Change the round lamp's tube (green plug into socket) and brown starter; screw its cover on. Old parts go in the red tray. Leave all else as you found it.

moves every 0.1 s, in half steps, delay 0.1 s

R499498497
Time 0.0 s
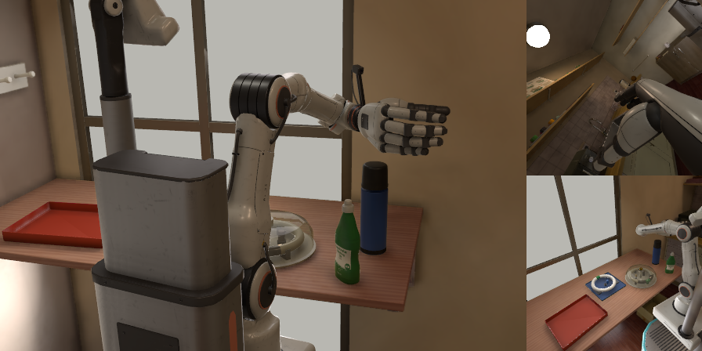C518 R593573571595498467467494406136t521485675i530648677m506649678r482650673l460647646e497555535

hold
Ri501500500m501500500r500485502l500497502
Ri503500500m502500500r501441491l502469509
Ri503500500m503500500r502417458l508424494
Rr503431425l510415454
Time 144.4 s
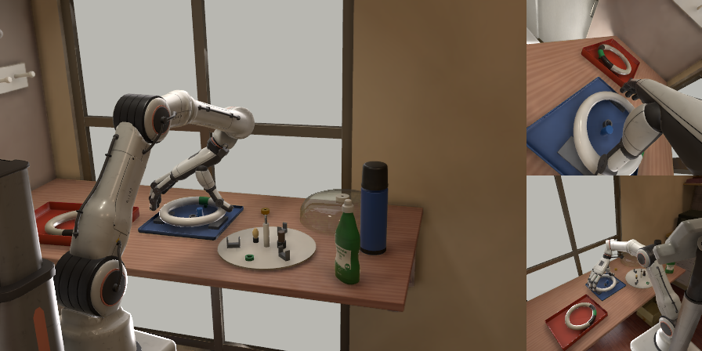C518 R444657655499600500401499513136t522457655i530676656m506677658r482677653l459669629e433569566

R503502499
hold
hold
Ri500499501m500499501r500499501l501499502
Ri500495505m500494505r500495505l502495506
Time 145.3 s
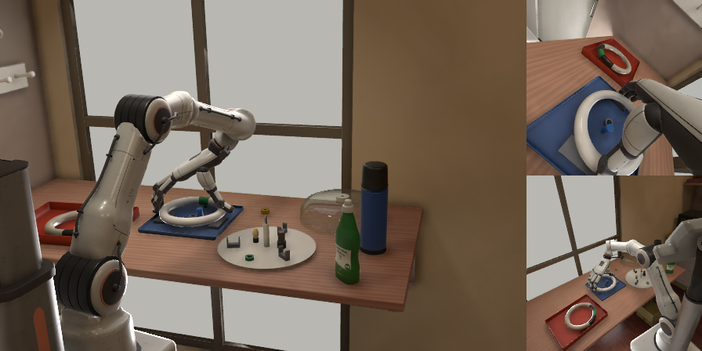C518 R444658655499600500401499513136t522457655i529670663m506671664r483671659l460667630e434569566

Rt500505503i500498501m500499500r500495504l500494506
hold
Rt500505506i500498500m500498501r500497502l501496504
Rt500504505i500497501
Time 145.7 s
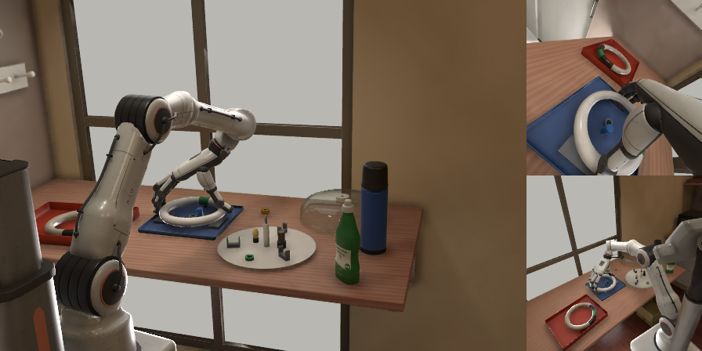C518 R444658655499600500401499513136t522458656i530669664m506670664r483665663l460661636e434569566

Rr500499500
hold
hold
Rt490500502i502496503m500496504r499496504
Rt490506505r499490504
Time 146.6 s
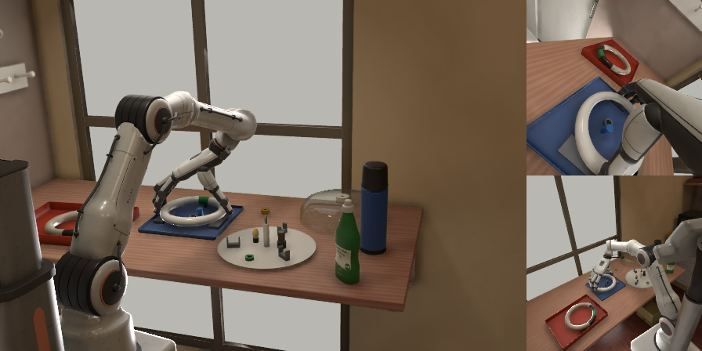C518 R444657655498600501401498513136t517460663i530668666m505669667r482663664l460660636e434570566

Ri500495503m499496502
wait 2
R502500496
R502498496
R501498498
hold
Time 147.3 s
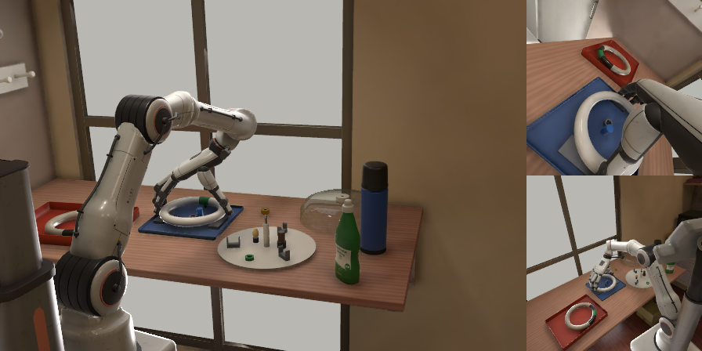C518 R444657655498600500401498513136t520460663i530667667m504669667r481662665l460660636e434570566

hold
Rt484506502i501494504m501490505r501485505
Rt485508504i501490505m501489505r501484505
Rt489508504
Rt499509505i500493503m500491503
Rt502510506r500486504
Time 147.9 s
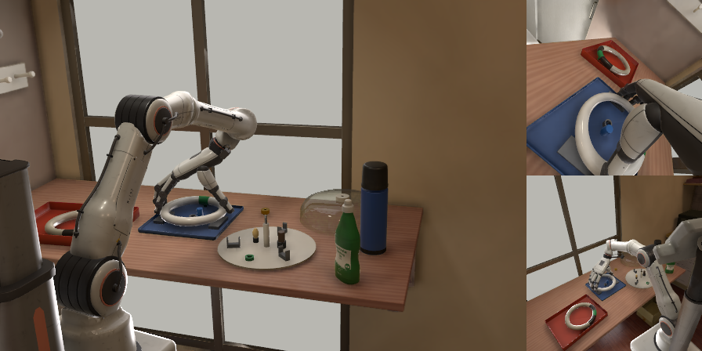C518 R444657655497600500401497513136t512459662i530665669m505667669r481661666l460660636e434570566

hold
hold
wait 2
R501504498t505535515i500488505m501491502r502499500l500495504
R501506498t505547517i500482507m501488503r502498501l500492506
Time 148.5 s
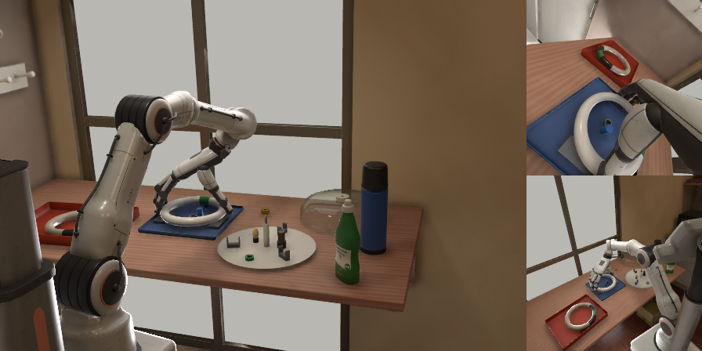C518 R444657655498600500401498513136t516459663i530665668m505667669r481661666l460660637e434570567

Rt504554517i499478507m501486503r501497501
Rt501546516i499479508m500486504r501495502
Rt498538514i499481507m501486503
Rt497532512i500482507m501486503
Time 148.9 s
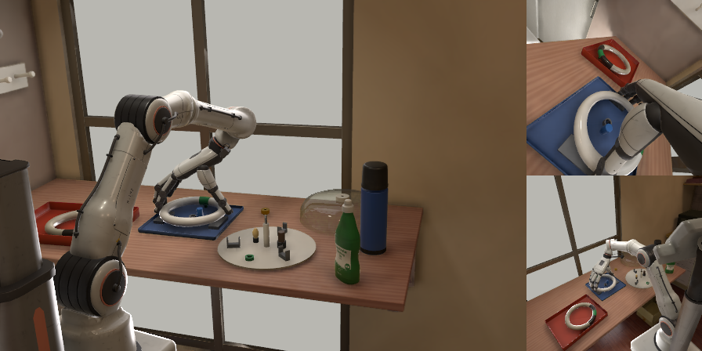C518 R445657655499600500401499513136t520463665i530668667m505670668r481664665l460652642e434569566

Rt497530512i500483507m501487504r501494502
Rt497528511i500485506m501488503r501495502
Rt497527511i500486506m501489503
Rt498526511i500487506
Rt501519509i500490505m501492503r501496501
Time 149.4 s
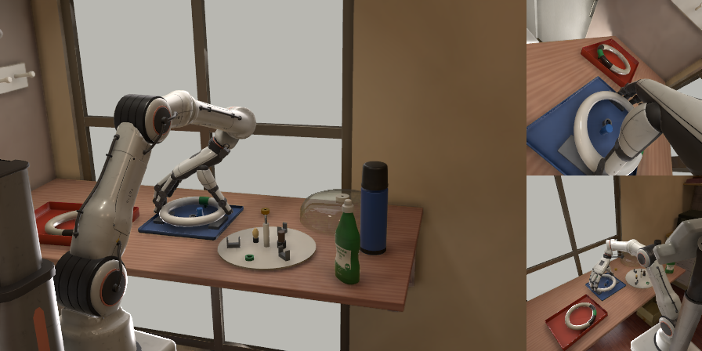C518 R445657655499600500401499514136t519462665i531667667m506669668r482664665l460652642e434569566

R499502497t500506503i500497501m500497501r500499500
R501500498t499500500i500500499m500500499r500501500l500501500
R501498498t500499499i500501499m500501499r500502499l500502499
Rt499498499i500502499m500502499r500502498l500502498
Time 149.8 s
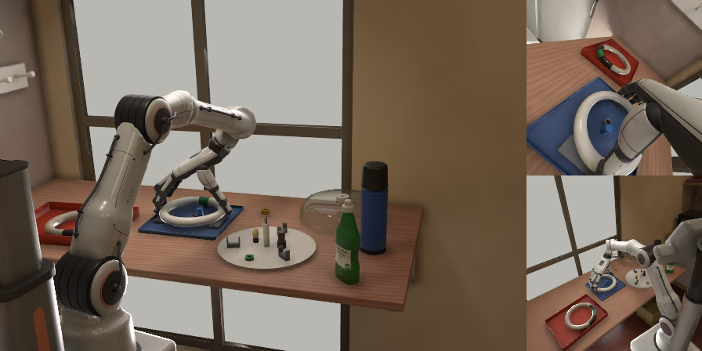C518 R445657655499600500401499513136t519461665i531669666m506671667r482665665l460653642e434569566

R500500500501500498500t500497498i500502498m500502498r500502498l500503498
R500500500499498497500t500497496i499503496m500504495r500505496l500506495
R500502500499498497500t500492491i499505493m500506491r500508493l500510492
Rt500495494i499508490m500507489r500513487l499511490
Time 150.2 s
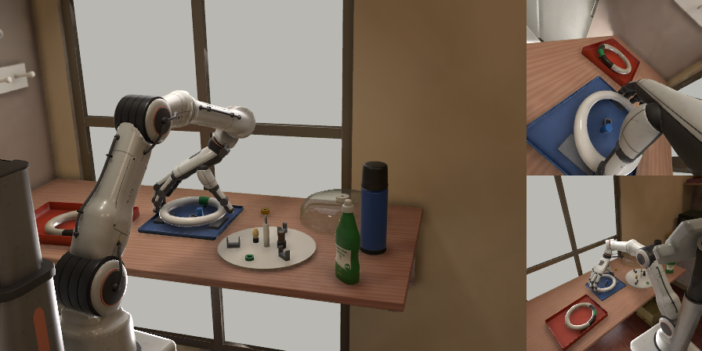C518 R445657656500600500401500513136t520456660i531672662m506675662r482670660l461658638e433570567

Rt501495492i499510488m500507489r500516484l497515485
Rt502498495m500508490r500510489l498510490
Rt502500497i500503497m500506494r500503496
Rt501501499i500499501m500502499r501498502l498505494
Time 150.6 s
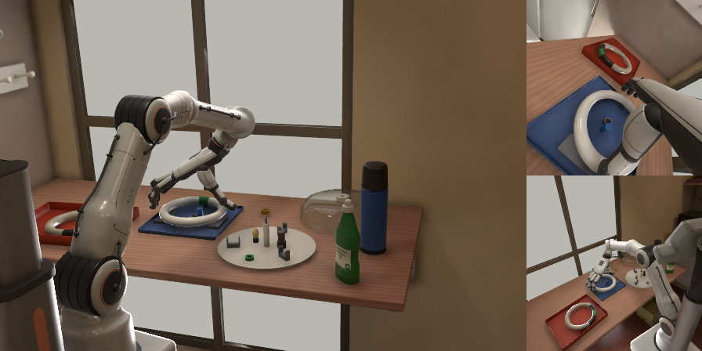C518 R445657656500600500401500513136t521451652i530682650m506685649r482684645l459671626e433570567

Ri500498502m500498503r501497503l498505495
Rm500496505l499504495
Rm500496504
hold
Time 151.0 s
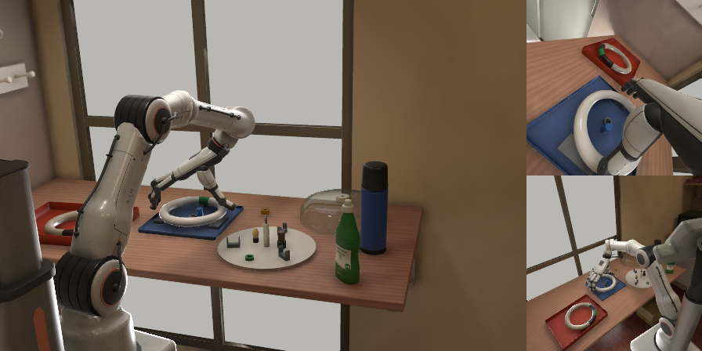C518 R445657656500600500401500513136t521453652i530680652m506681653r483682648l457676621e433570567

hold
Rt500505505i500495505m500495505r500495505l501498503
Rm500495505
Rt500504505i500495505m500495505r500495505l501497504
Rt500502504i500495505m500495505r500495505l501496505
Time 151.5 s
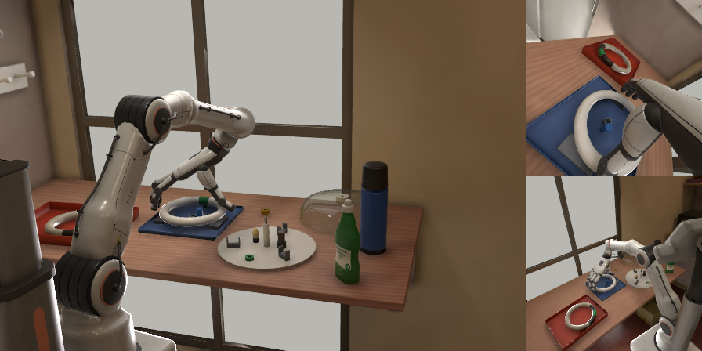C518 R445657656500600500401500513136t521457657i530676657m506676658r483677652l458674623e433570567

Rt500504505i500495505m500495505r500495505l502495505
Rt500504504i500495505m500495505r500495505l502495505
Rt500502502i500494505m500494505r500494505l501496504
Rt500498497i500499501m500498501r499494505
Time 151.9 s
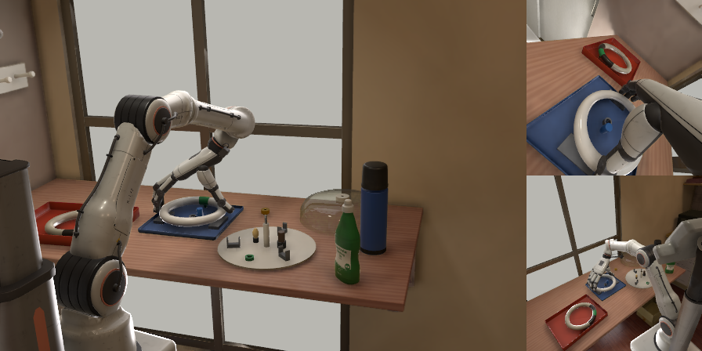C518 R445657656500600500401500513136t521460662i530670663m506671664r483671659l460668629e433570567

Rt500502499i500497500m500498499r499495504l500494506
R501502498i500498500m500499499
Rt500505504i500496502m500497501r500497502l500495505
hold
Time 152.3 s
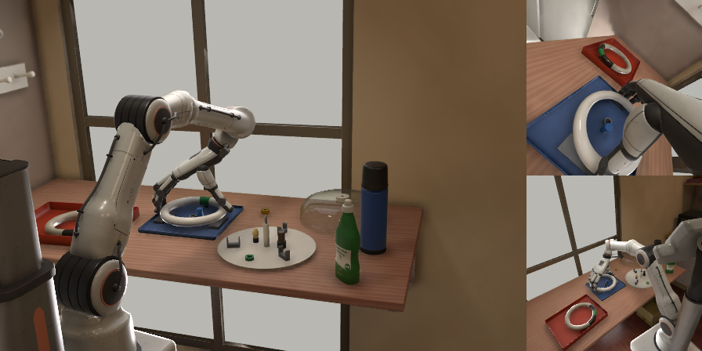C518 R445657656500600500401500513136t521460660i530668663m506670664r482665663l460662635e433570567

Rt500503502m500497502
hold
Rt499500500m500496502r500498501
Rt498500500
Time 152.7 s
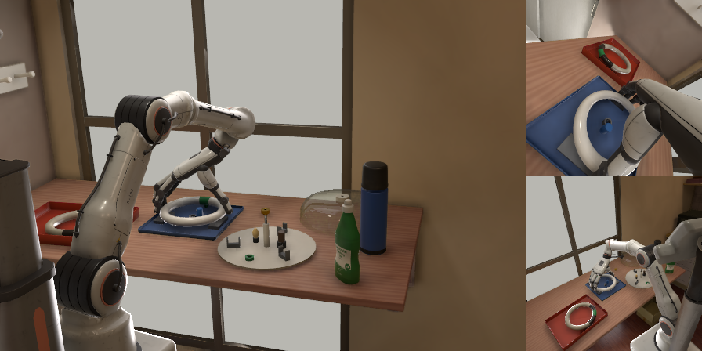C518 R445657656500600500401500513136t522462662i530668664m506669665r482664664l460658638e434570567

R501498498
hold
R501496498
hold
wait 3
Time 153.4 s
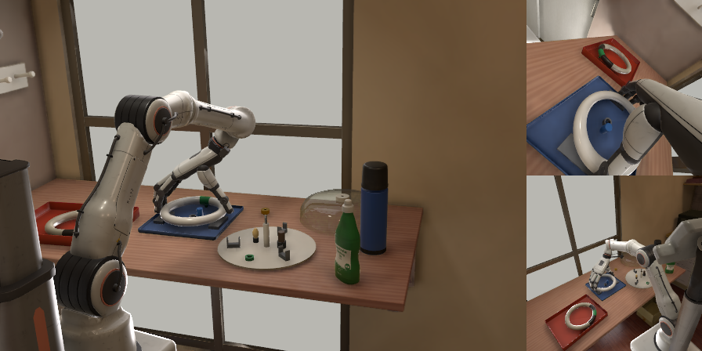C518 R445657656500600500401500513136t521461662i530668664m506669665r482664664l460658638e433570567

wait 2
Rt499500500i500498501m500498501l500501499
Rt500501500i500501500m500500501r500501500l500501500
R501496498t500499499i500501499m500501499r500501499l500501499
R501492498t500497499i500502498m500502498r500502498l500503498
R501482498t500497498i500502497m500502497r500502498
R501472498t500497496i500506495m500506494r500507495l500506495
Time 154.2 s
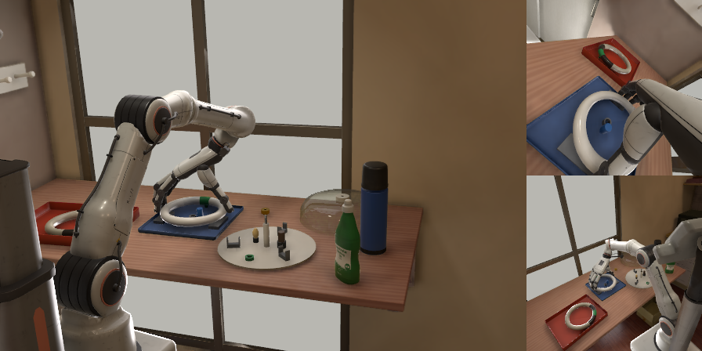C518 R445656656500600500401500513136t521459661i530669663m506671664r482665663l460660637e433569566

R501466498t500497494i500507494m500506493r500511490l498511489
R501466498t500499496m500505495r500510490l498510491
R499476497t500500498l499506494
Rl499506494
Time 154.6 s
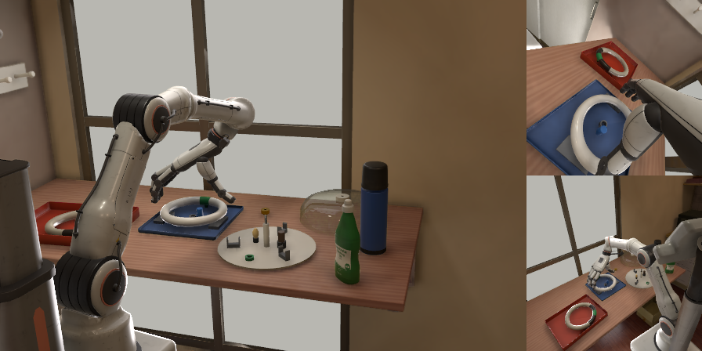C518 R445649656500600500401500513136t521456655i530676656m506677657r482677653l459669629e433569565

hold
hold
hold
Rt500501503i500497503m500497503r501498503l501496504
Rt500509508i500491508m500492508r501492508l502491509
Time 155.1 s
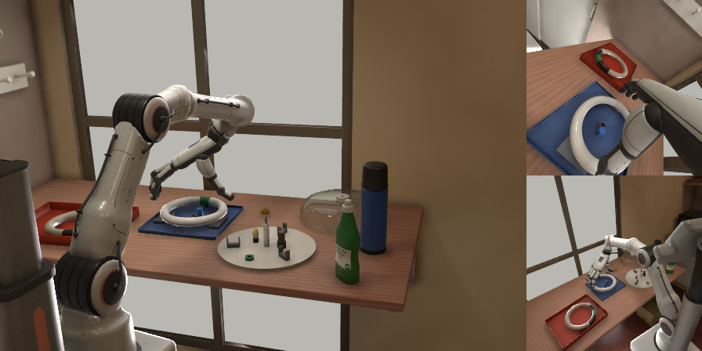C518 R445649656500600500401500513136t521456656i530676657m506677657r482677652l459671627e433569565

Rt500513510i500487511m500488511r500488511l501494506
Ri500492507m500489509r500492507l500494505
Rt500506504i500494504m500494504r500494505
Rm500497502r500497502
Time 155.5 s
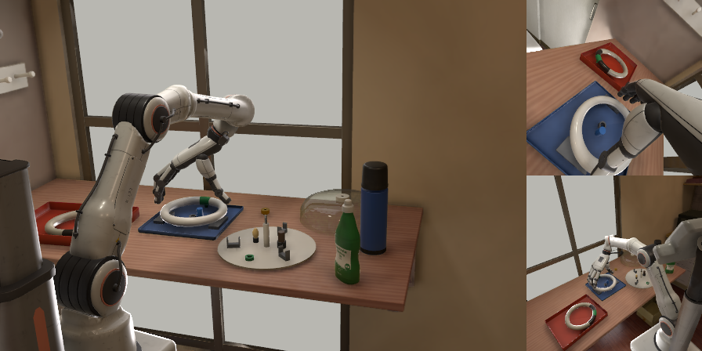C518 R445649656500600500401501513136t521469666i530665667m506664669r482666663l461658638e433569565

Rt500497499i500497501m500499500
Rt500502500i500492503m500495501
Rt500495496i500500501m500500501
Rt500501500i500502500m500501500
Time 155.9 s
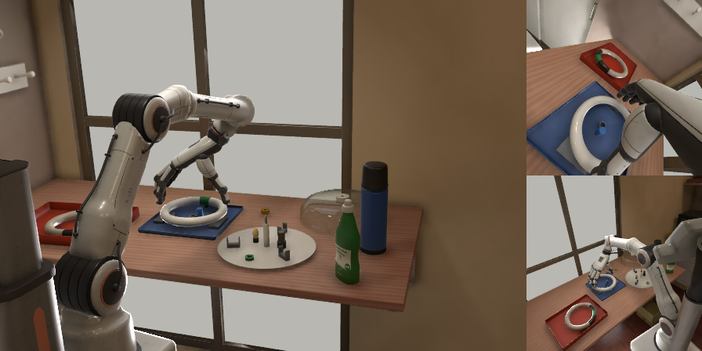C518 R445649656500600500401500513136t521470666i530659669m506661670r482664664l461656639e433569565

Rt500509503i500499500m500499500
Rt500502501i500501499m500501499
Rt500499500m500501500
hold
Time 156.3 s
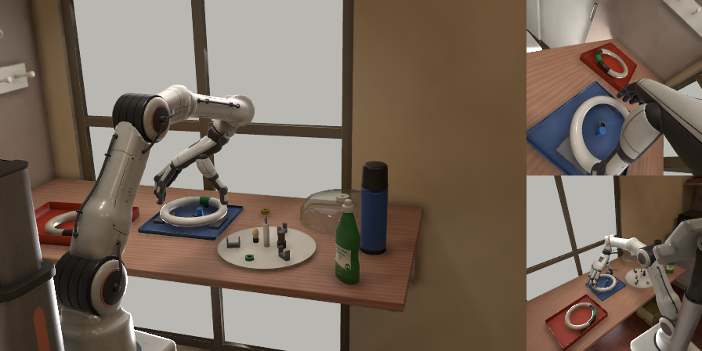C518 R445649656500600500401500513136t521472667i530662668m506663669r482664664l461656639e433569565

hold
Rt500499500i503502500m500501502r498503501l493504497
hold
Ri502502500m500502502r498503500
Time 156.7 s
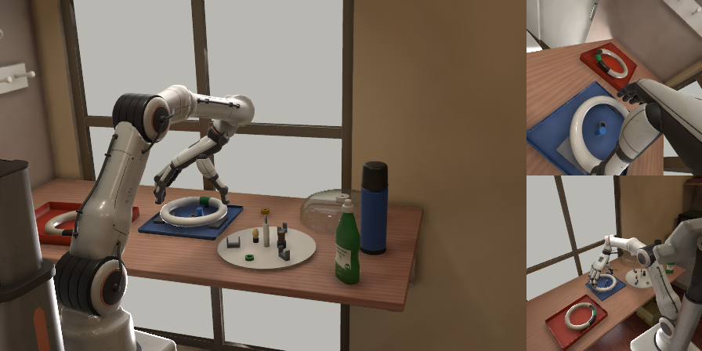C518 R445649656500600500401500513136t521470667i532664668m506664671r481667664l456657639e433569565

Ri500503499m500503501r499505499l497504497
Ri500503499m500504501r499506498l498505496
Ri500504499m500505500r499505498
Rm500505500r500505498l499504496
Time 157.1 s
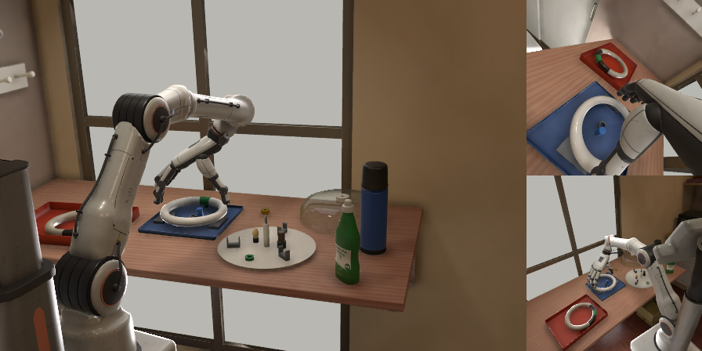C518 R445649656500600500401500513136t521470667i532668667m506669672r479673663l454660637e433569565

Ri500504499m500506500r500504499l499504496
Ri501505497m500505499r500504499l499504496
Ri501506496m500506499
Ri501505497m500506499
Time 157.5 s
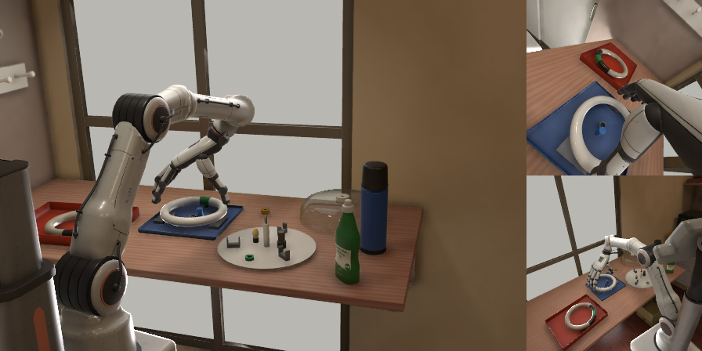C518 R445649656500600500401500513136t521470667i533674664m506676671r479679661l454660637e433569565

Ri500502499m500505499
R501502498i500501500m500504499
R505516498m500503499
R510530498
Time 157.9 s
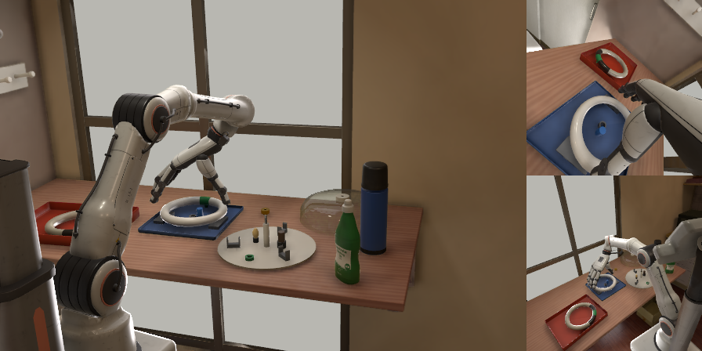C518 R445651656500600500401501513136t521470667i533678662m506683670r479679661l454660637e433569566

R508532497
R503524497
R501518498
R501514498
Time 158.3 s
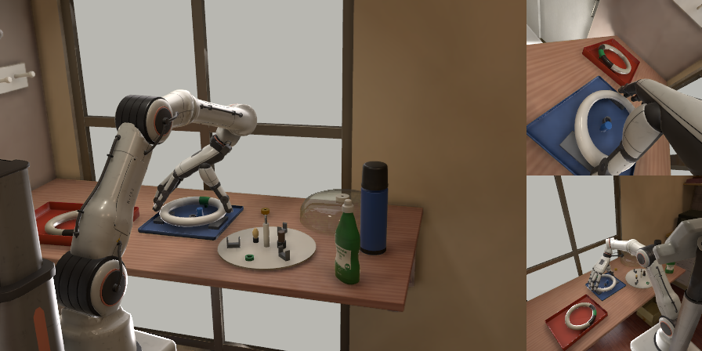C518 R446657656501600500401501513136t521469667i533677662m506683670r479679661l454660637e434570567

hold
R499502497i500503498
Ri500506496
Ri500506495
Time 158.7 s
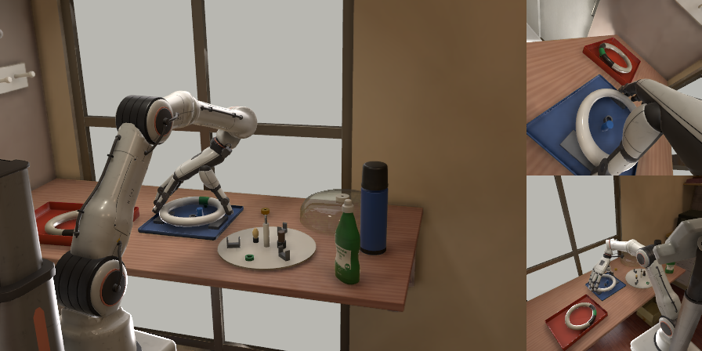C518 R446657655501600500401501513136t521469666i534681660m506684670r479679661l454660637e434570567

Ri500500499
Ri500499501
Ri498486509m500483507r502484508
Ri498485509r501484508
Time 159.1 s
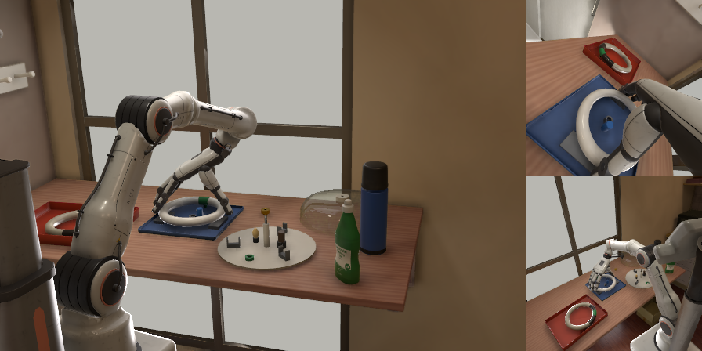C518 R446657655500600500401500513136t521468666i533678662m506680671r480675663l454660637e434570567

Ri498485509m499483507r501484507
Ri498485508m499483506r501484506
Ri498485507m499483505r501484506
Ri499484507m500483505r502484505
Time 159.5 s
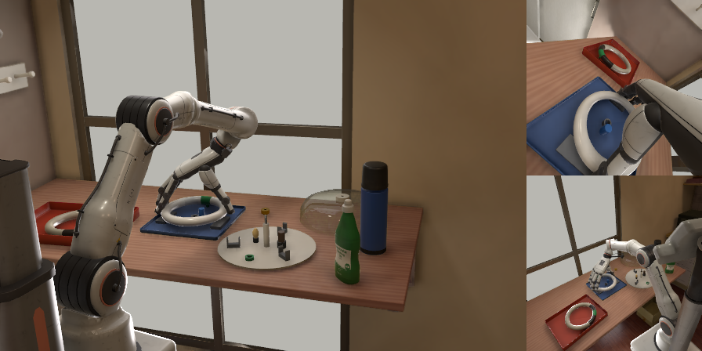C518 R446657656498600500401498512136t524462663i531669668m504669676r479662669l454660637e434570567

Ri499484507m501483505r502484505
Rt495508503i500484507m501483505r503484505
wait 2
R501498498
R498494499
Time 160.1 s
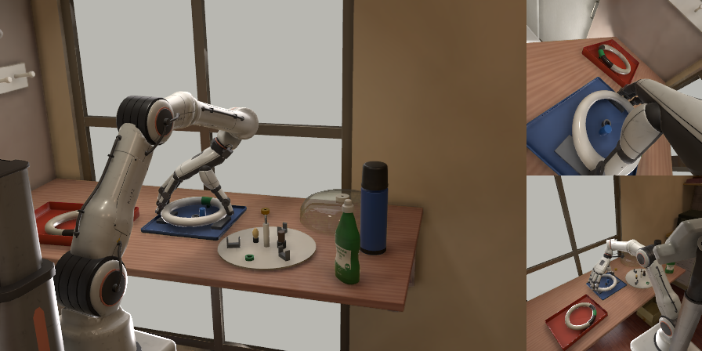C518 R446657656498600500401498512136t526463664i532668668m505668676r480661669l454660637e434570567

R498490499
R501488498
R501484498
R499482497
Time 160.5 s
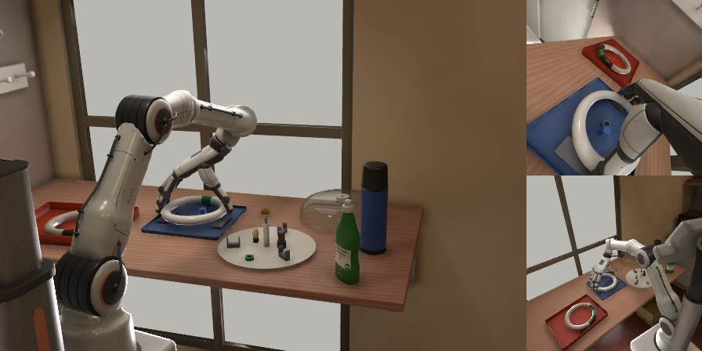C518 R446655656500600500401500513136t527463664i532668668m505668676r480661670l454660637e434570567

R498482499
R500482500
R501486498
hold
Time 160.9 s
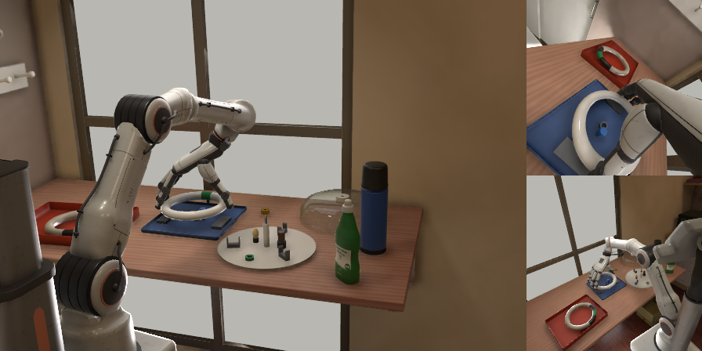C518 R446652656501600500401501513136t527463664i532668668m505668676r480661670l454660637e433569566

hold
hold
R501480498500506500500
R501462498500512500500
R501444498502518501500
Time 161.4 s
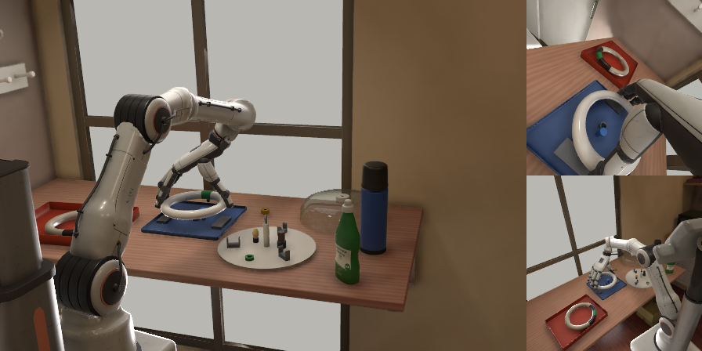C518 R446650656500600499401501516136t527463664i532668668m505668676r480661670l454660637e433568565

R501436498502522501500
R506424490500528500500
R514424482500534500500
R517444479500536500500
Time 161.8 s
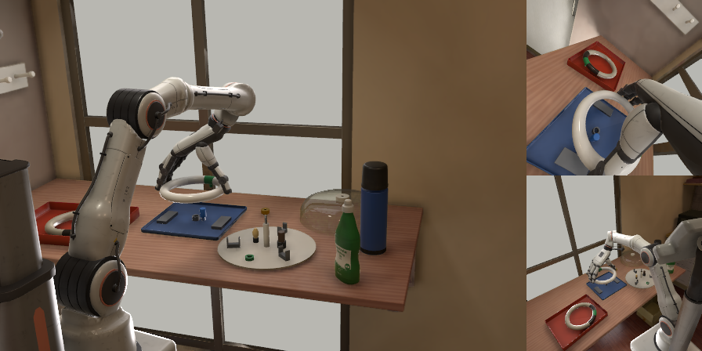C518 R447636655500600500406500534136t527463664i532668668m505668676r480661670l454660637e430563556

R515470480500536500500
R515486480500536500500
R515488478501536498500
R519490475501538498500
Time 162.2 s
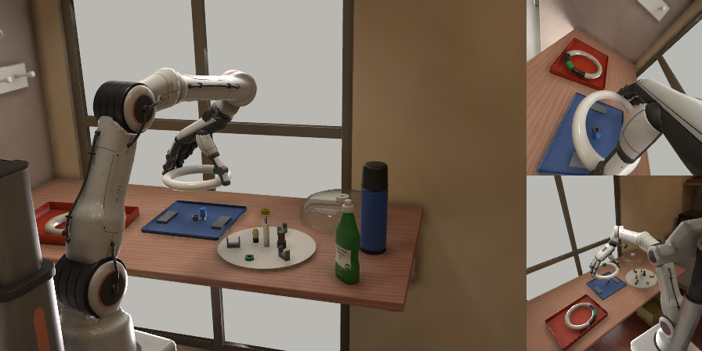C518 R450630651499600500419500559136t527463664i532668668m505668676r480661670l454660637e426558546

R519492475503538499500
R520496473501536498500
R520496472501536498500
R520496472501536498500
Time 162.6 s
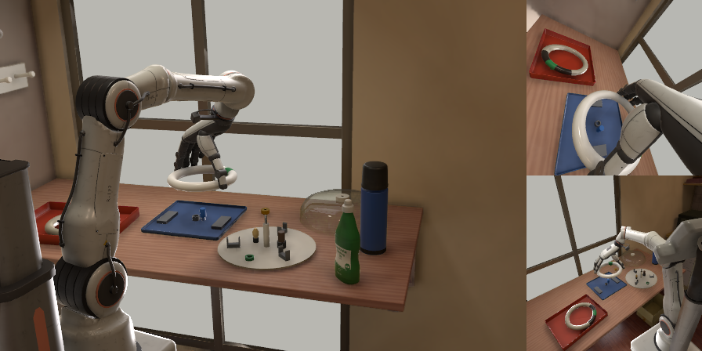C518 R455629645499600500439500580136t527463664i532668668m505668676r480661670l454660637e421554536

R521494470501536498500
R522496472501536498500
R522496472501536498500
R520496472498536499500
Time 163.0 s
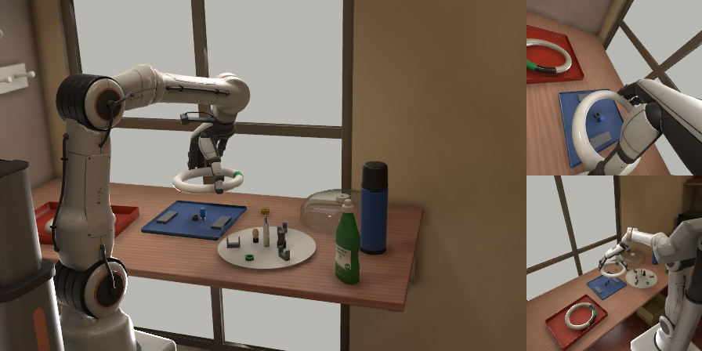C518 R459628640500600501464499593136t527463664i532668668m505668676r480661670l454660637e415552526

R520496472499536497500
R521496474501536498500
R521496474501536498500
R522496472499536497500
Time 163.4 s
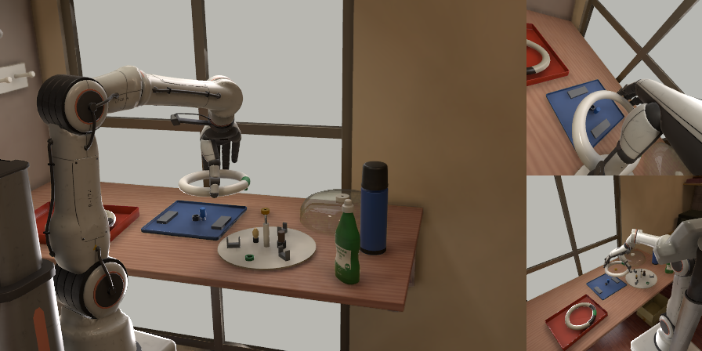C518 R464628634499600501492499600136t527463664i532668668m505668676r480661670l454660637e410551519

R520498472499536497500
R522498472499536497500
R521498474499536497500
R521498474499536497500
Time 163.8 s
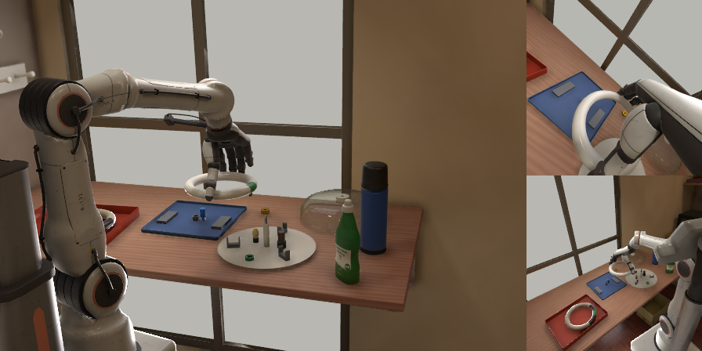C518 R469628628500600501521499598136t527463664i532668668m504668676r480661670l454660637e405552512

R520498472498536499500
R522498472498536499500
R522498472499536497500
R521500474497536497500
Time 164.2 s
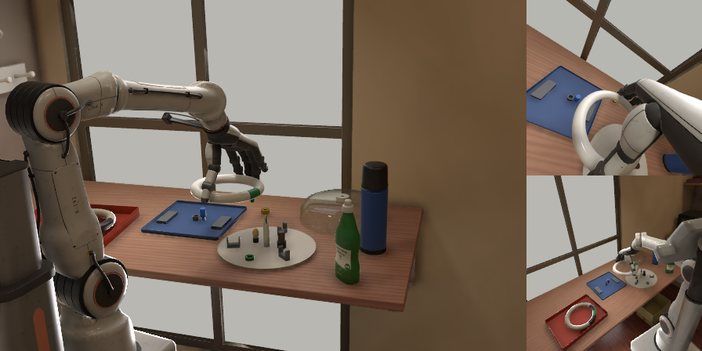C518 R474628622499600501547499588136t527463664i532668668m504668676r480661670l454660637e401552508

R521500474497538497500
R524498473499536497500
R522498472498536499500
R522500472496536498500
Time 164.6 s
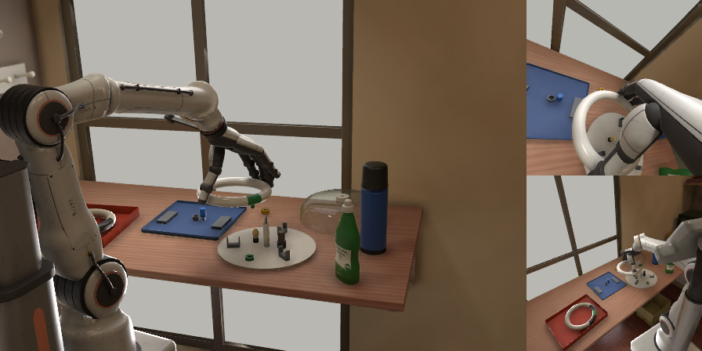C518 R479628617500600502570499571136t527463664i532668668m504668676r480661670l454660637e400553505

R521500474496536498500
R521500474497536497500
R524500473497538497500
R524502473498538499500
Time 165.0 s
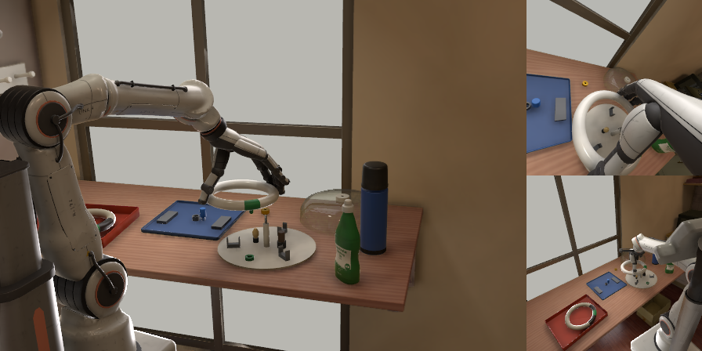C518 R483629611500600501587499549136t527463664i532668668m505668676r480661670l454660637e400553504

R522500472498536499500
R522500472496536498500
R521500474496536498500
R523502475496538498500
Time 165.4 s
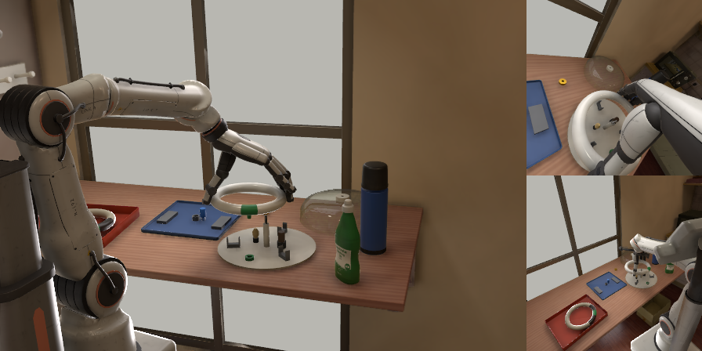C518 R488629605500600501598499522136t527463664i532668668m504668676r480661670l454660637e402552506

R524502473497538501500
R522500472497536501500
R522500472496536498500
R522502472496538498500
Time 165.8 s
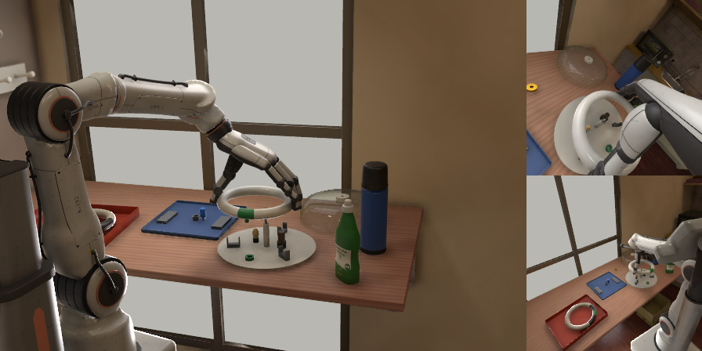C518 R493630600500600501600500494136t527463664i532668668m504668676r480661670l454660637e404552511

R521500476498536499500
R513500484497522501500
hold
R500498500
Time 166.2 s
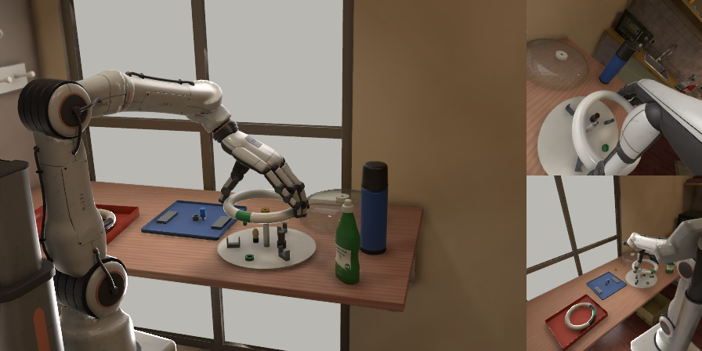C518 R497630596500600501596500473136t527463664i532668668m504668676r480661670l454660637e406551514

hold
hold
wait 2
R498500499
hold
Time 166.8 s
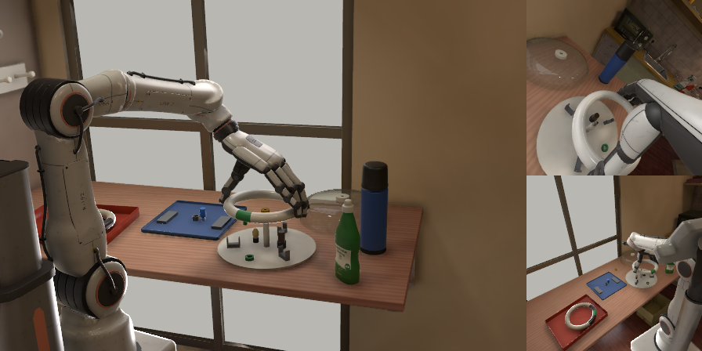C518 R497630596500600500596500473136t527463664i532668668m504668676r480661670l454660637e407551514

hold
hold
R504530517499500497500
R506560533500500496500
